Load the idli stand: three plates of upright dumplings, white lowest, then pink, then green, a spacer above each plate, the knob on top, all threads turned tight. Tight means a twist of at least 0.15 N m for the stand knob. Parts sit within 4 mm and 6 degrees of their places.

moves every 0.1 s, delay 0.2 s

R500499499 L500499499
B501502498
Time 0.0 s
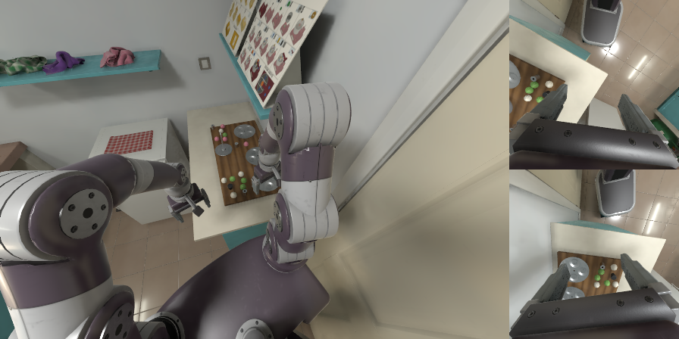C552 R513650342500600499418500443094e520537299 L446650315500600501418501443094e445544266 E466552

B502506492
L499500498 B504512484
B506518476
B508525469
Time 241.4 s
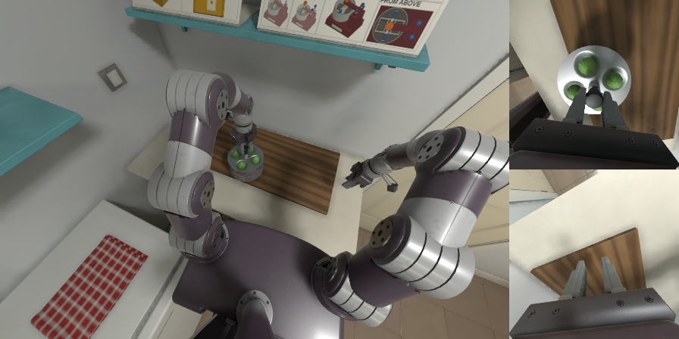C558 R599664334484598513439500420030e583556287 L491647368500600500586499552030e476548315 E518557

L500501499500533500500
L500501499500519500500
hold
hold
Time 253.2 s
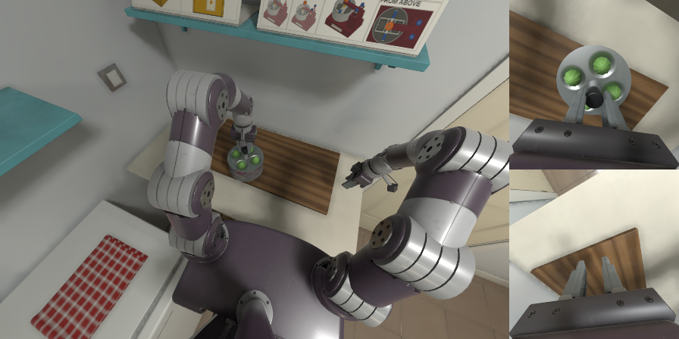C558 R599664334484598513439500420030e583556287 L491648368500600500401500517030e476549315 E518557

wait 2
L500500499500512500500
L500500499500526500500
L500501499500539500500
L500501499500548500500
L500502499500554500500
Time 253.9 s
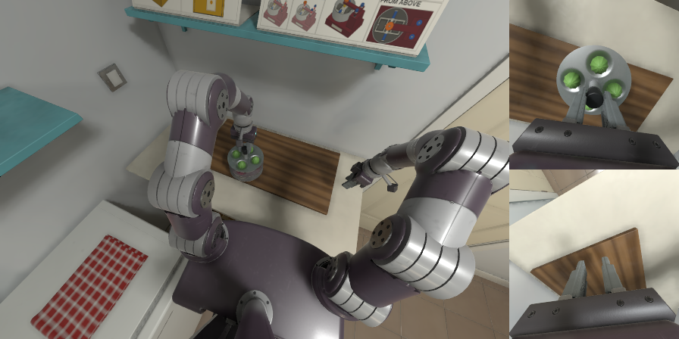C558 R599664334484598513439500420030e583556287 L491648368500600500409500541030e476549315 E518557

L500502499500555500500
L500503499500555500500
L500503499500555500500
L500504499499555500500
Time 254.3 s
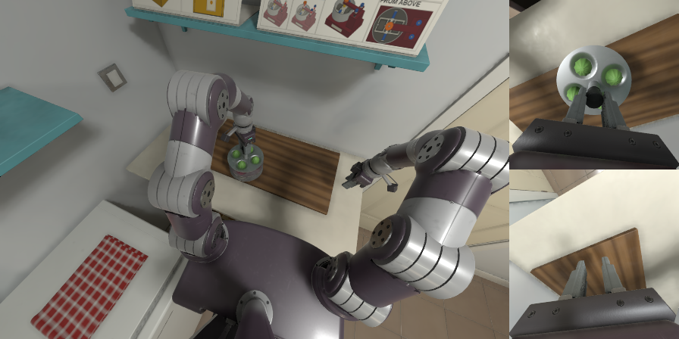C558 R599664334484598513439500420030e583556287 L491648368500600500462500593030e476549315 E518557

L500504499499553500500
L500504499499545499500
L500505499499534499500
L500505499500520500500
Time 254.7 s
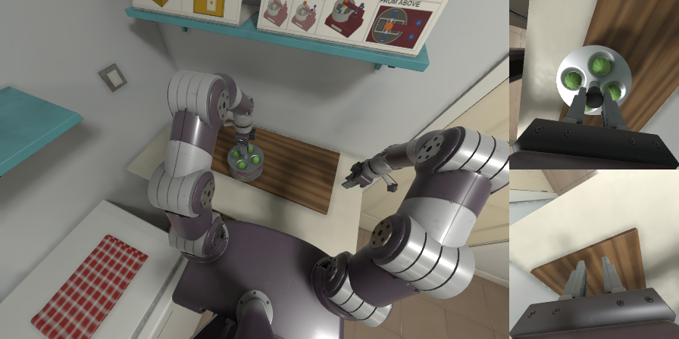C558 R599664334484598513439500420030e583556288 L491648368500600500537500593030e476549316 E518557

hold
hold
L500505499500501500516
hold
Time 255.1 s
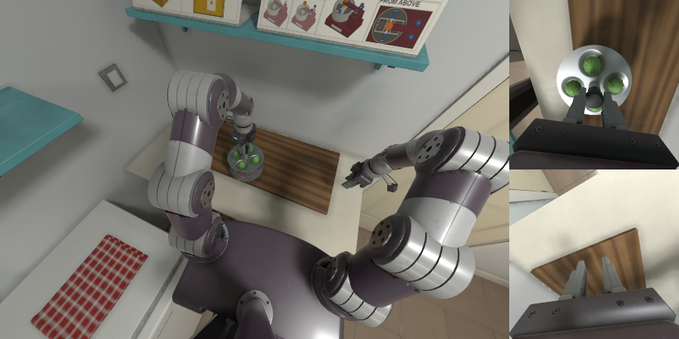C558 R599664334484598513439500420030e583556288 L491648368500600500558500582030e476549316 E518557

hold
hold
L499496498
L499488499
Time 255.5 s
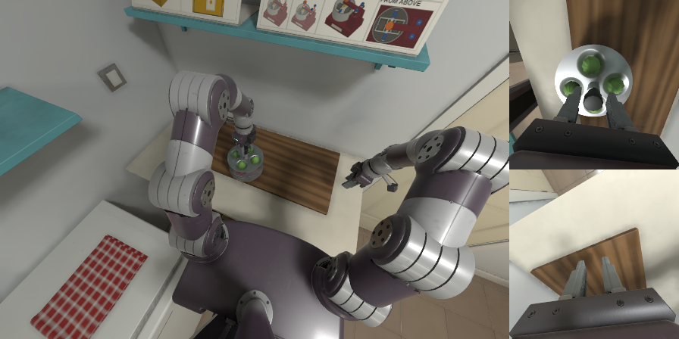C558 R599664334483598513439500420030e582555286 L491650368500600500558500581046e476549315 E518557

L499479499500500500519
L499470500
L499466500
L499469499
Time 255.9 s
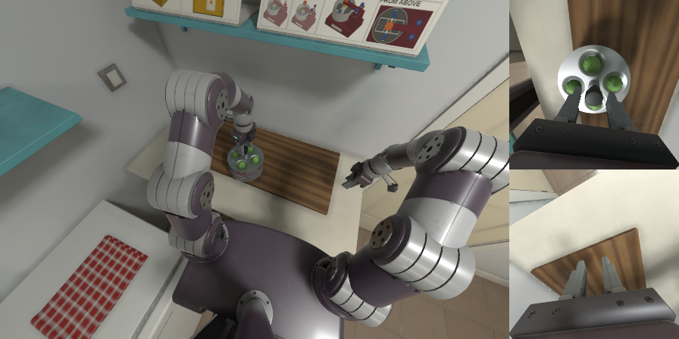C558 R599664334483598513439500420030e583556287 L491644367500600500558500581064e475546312 E518557

L500476499
L500486499
hold
hold
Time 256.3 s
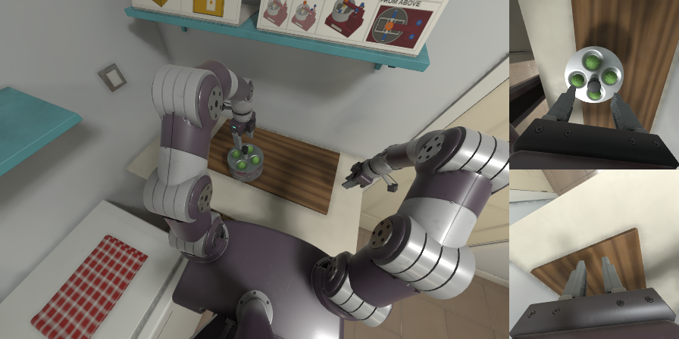C558 R599664334483598513439500420030e583556287 L491632368500600501558499581065e474543309 E518557

hold
hold
L499499499
hold
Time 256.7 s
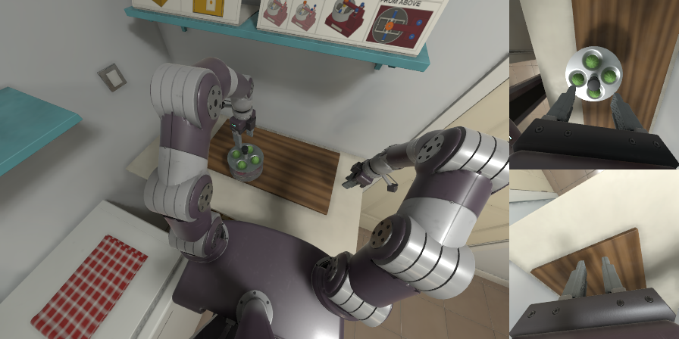C558 R599664334483598513439500420030e583556287 L491632368500600500558500581065e474543309 E518557

hold
hold
hold
hold
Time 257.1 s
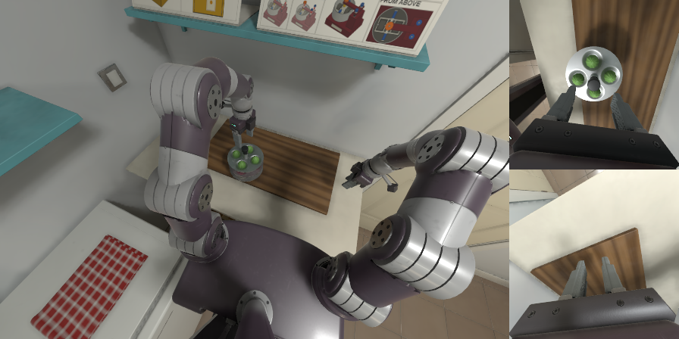C558 R599664334483598513439500420030e583556287 L491632368500600500558500581065e474543309 E518557

hold
hold
hold
hold
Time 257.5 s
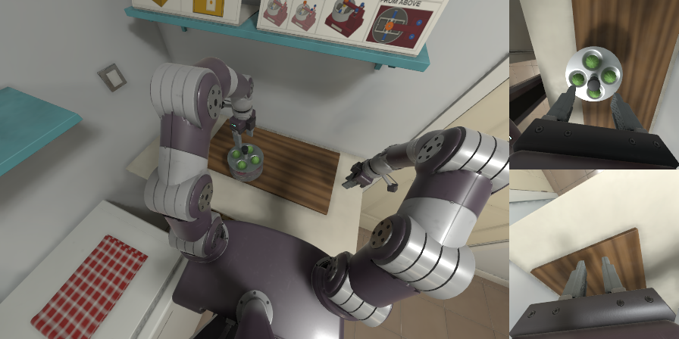C558 R599664334483598513439500420030e583556287 L491632368500600500558500581065e474543309 E518557

done
